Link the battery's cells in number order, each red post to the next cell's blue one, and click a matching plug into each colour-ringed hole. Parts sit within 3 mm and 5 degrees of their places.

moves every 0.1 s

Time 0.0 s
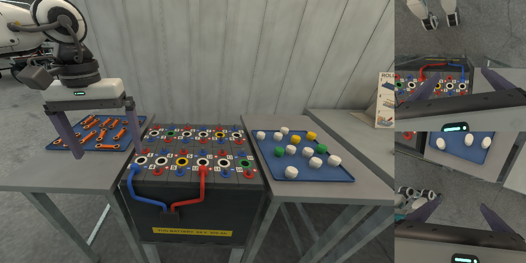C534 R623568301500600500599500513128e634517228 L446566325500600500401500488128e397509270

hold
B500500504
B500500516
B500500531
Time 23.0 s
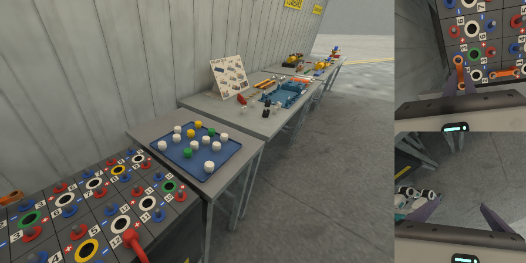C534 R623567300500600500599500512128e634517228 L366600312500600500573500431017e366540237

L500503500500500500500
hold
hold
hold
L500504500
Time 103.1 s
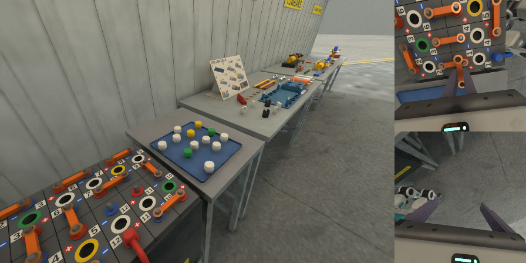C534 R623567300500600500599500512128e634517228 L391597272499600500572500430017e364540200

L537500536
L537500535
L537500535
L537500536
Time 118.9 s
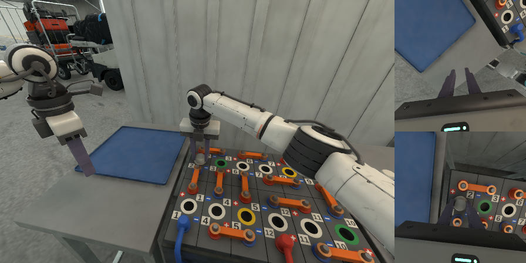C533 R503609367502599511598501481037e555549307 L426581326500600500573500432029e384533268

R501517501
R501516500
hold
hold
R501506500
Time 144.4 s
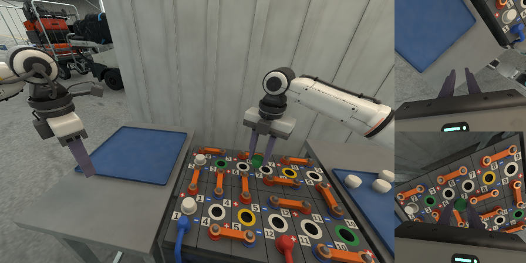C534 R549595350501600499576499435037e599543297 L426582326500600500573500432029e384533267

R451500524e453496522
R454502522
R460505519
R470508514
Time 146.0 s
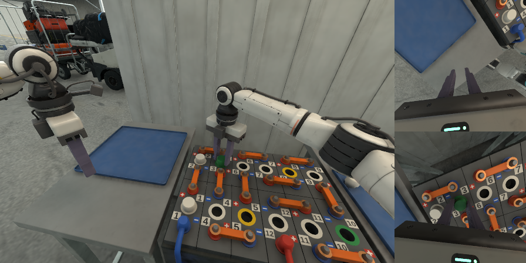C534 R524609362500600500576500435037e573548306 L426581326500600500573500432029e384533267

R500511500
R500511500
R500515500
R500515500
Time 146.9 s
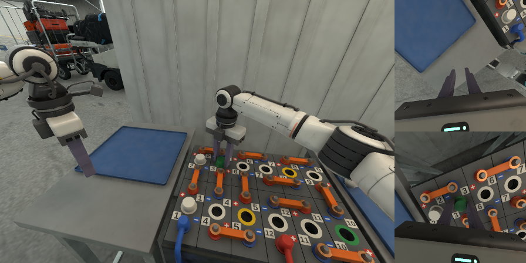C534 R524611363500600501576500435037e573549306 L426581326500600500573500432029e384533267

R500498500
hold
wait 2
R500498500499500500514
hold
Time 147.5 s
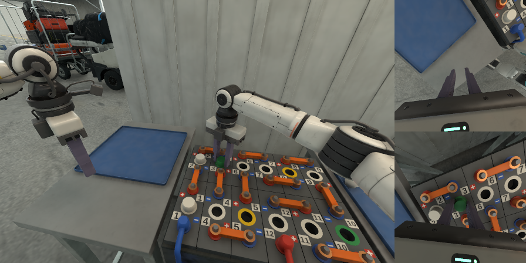C534 R524611362500600500576500435037e573549305 L426581326500600500573500432029e384533267

hold
hold
hold
hold
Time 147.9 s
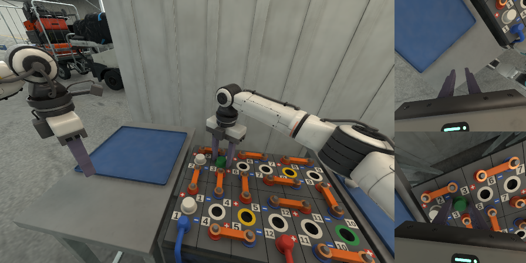C534 R524610363500600500576500435051e572549306 L426581326500600500573500431029e384533267

hold
hold
R500491500e501492500
R502481499
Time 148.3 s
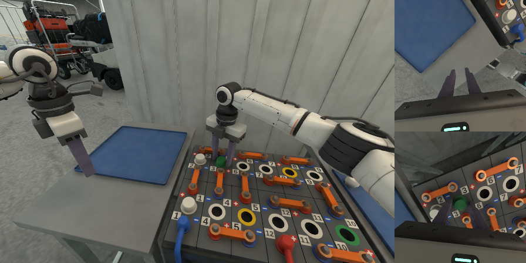C534 R524607362500600500576500435051e572547306 L426581326500600500573500432029e384533267

R514476494
R528479488
R540486484
R547494481
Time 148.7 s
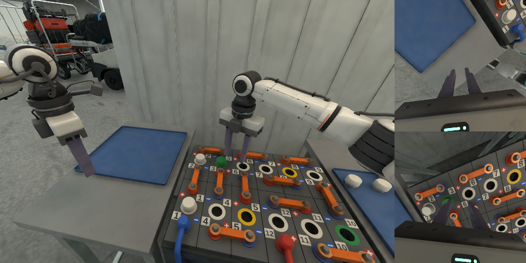C534 R537600357500600500576500435051e584544303 L426581326500600500573500431029e384533267

R549499480
R550501479e545501477
R550501479e543499474
R550500480e540499472
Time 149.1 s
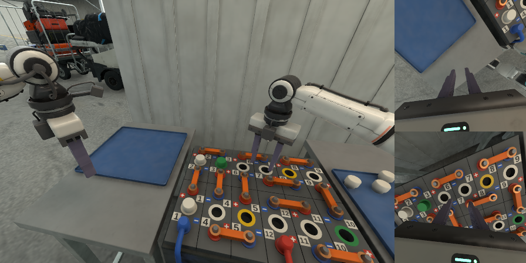C534 R559600348500600500576500435051e605546293 L426582326500600500573500432029e384533267

R549500480e536500471
R549499480
R549500479
R550501479
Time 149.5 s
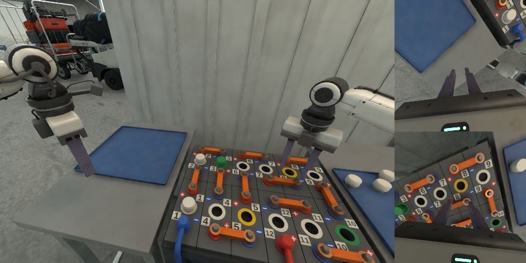C534 R580600339500600500576500435051e620545279 L426581326500600500573500431029e384533267

R550500480
R550500480
R549500480
R549500479
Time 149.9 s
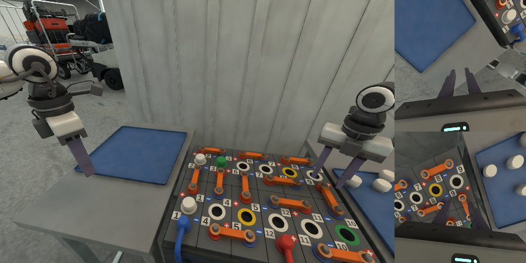C534 R602600330500600500576500435051e630544263 L426581326500600500573500432029e384533267

R549500479
R550500480
R550500480
R550500480
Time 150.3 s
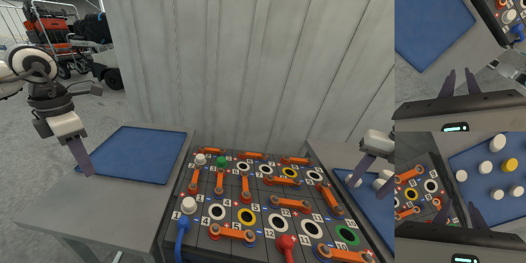C534 R624600321500600500576500435051e635542249 L426581326500600500573500432029e384533267

R549500480
R549500480
R546500481
R541500483
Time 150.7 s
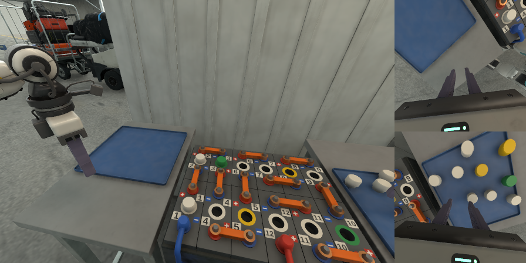C534 R644600312500600500576500435051e637540239 L426581326500600500573500432029e384533267

R532500487
R522501491
R511503496
R504504498
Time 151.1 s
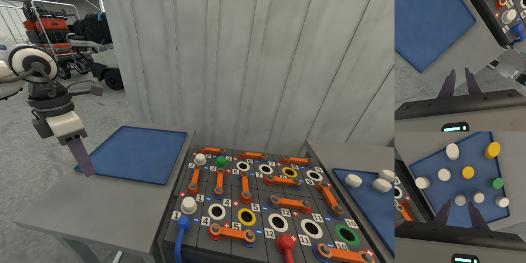C534 R652600309500600500576500435051e637539236 L426581326500600500573500432029e384533267

R500503500
hold
hold
hold
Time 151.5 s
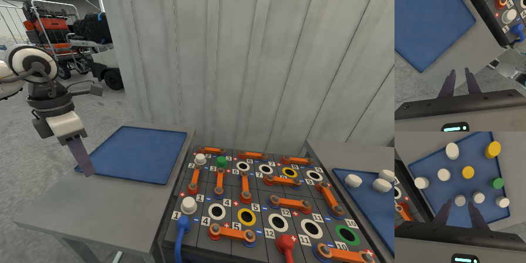C534 R652601309500600500576500435051e637539236 L426581326500600500573500432029e384533267

R500517500
R499531500500501500460
R500525500500501500460
R500511500501500500460
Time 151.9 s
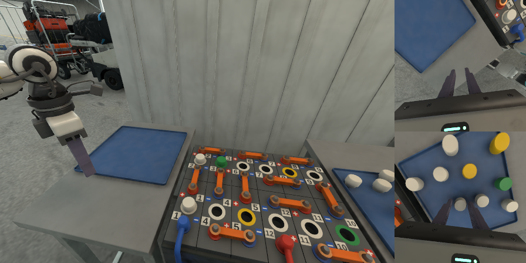C534 R652610309500600500575500434051e637539235 L426581326500600500573500431029e384533267

hold
hold
R500500501500500500490
R500500501500500500490
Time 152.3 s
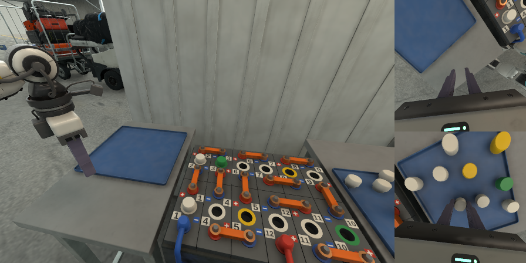C534 R652611309500600500576500434037e637539235 L426581326500600500573500432029e384533267

R500500500500500500490
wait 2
R500490500e501503500
R498479500e501503500
R491469500
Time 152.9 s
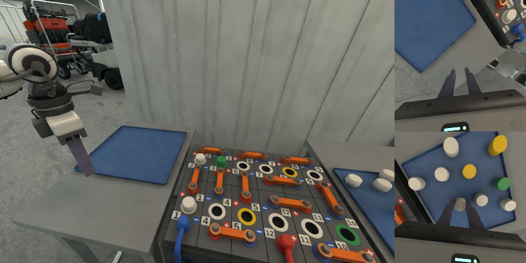C534 R652606309500600500575500434037e637539235 L426581326500600500573500432029e384533267

R482466500
R466475501
R452487502
R446495502
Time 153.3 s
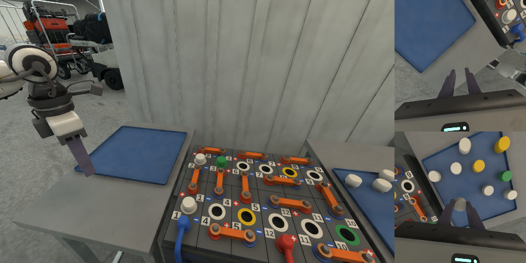C534 R638595309501600500575499434037e637539235 L426581326500600500573500432029e384533267

R445499501
R445500501
R445500502
R445500502
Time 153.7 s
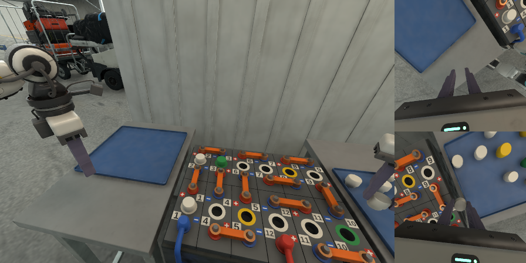C534 R614595310501600500575499434037e637540240 L426581326500600500573500432029e384533267

R444501502
R444500502
R445500502e492504532
R445500502e489501534 Le500500500
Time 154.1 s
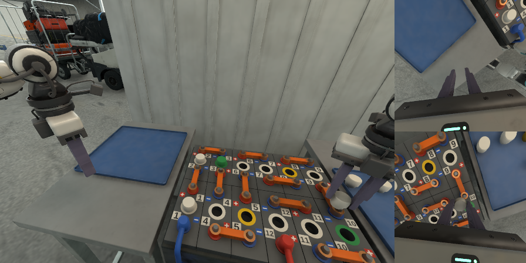C534 R590595311501600500576499434037e634542252 L426581326500600500573500431029e384533267

R445500502
R445500502
R445500501
R446500501
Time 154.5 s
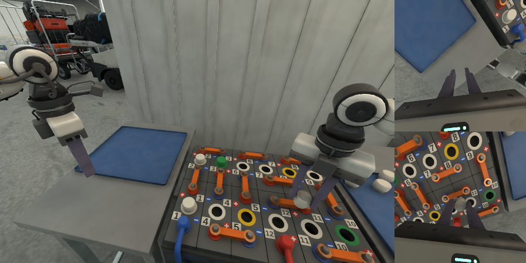C534 R566595312501600500575499434037e626544270 L426582326500600500573500432029e384533267

R445500502500500501500e469501541
R445500502e466499539
R445500502e462498537
R445500502
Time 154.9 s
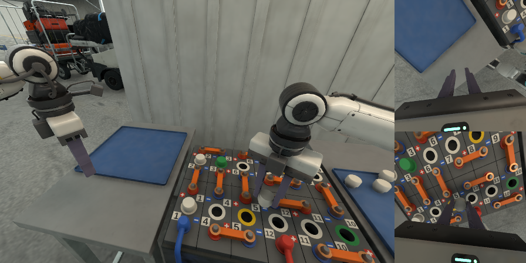C534 R542596313501600500575499434037e611544288 L426582326500600500573500432029e384533267

R446501502
R449503502
R455505501
R467507501
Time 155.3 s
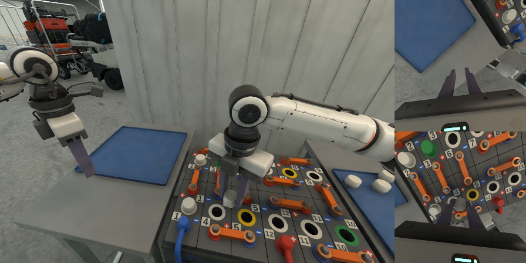C534 R520597314501600500575499434037e592545300 L426582326500600500573500432029e384533267

R478509501
R489510500
R497510500
R500507500
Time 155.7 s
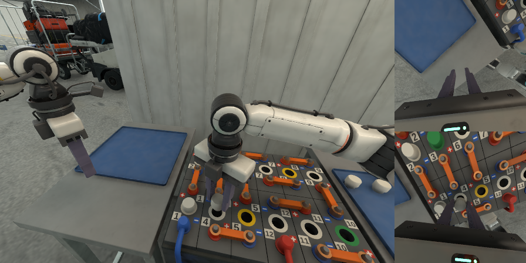C534 R514601314500600500575500434037e587547302 L426582326500600500573500431029e384533267

R501503500
hold
hold
R501509500
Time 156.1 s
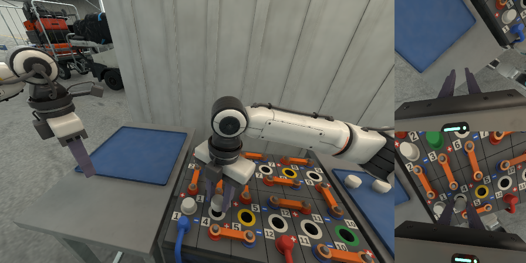C534 R514602314500600500575500434037e587547302 L426582326500600500573500432029e384533267

R501519500
R500520500
R500516500
R500512500
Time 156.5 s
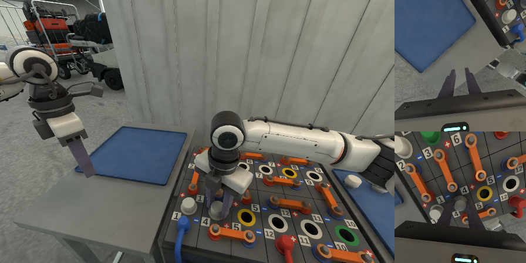C534 R514610314500600500576500434037e588551301 L426582326500600500573500432029e384533267

R500510500
R500510500
R501513500
R501513500
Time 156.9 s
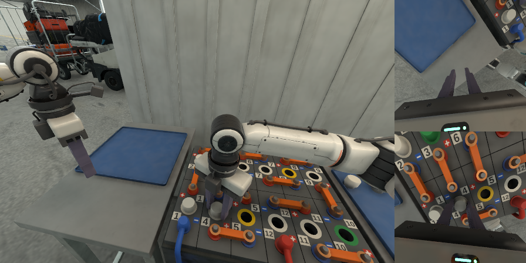C534 R514611314500600501575501434038e588552301 L426582326500600500573500432029e384533267

hold
hold
R501504500
R501500500e500496501
R501499500
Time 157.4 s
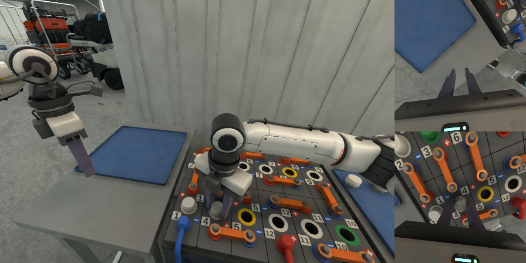C534 R514610314500600500576500434037e588551301 L426581326500600500573500432029e384533267

hold
R500499500
hold
R500499500500500500513
hold
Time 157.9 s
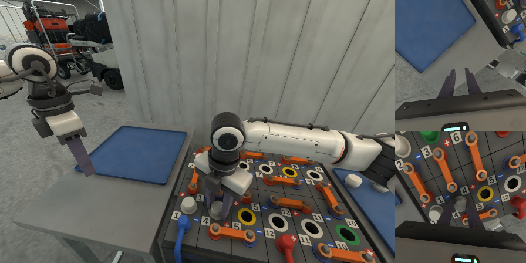C534 R514610314500600500575500434037e588551301 L426581326500600500573500432029e384533267

hold
hold
hold
hold
R500490500
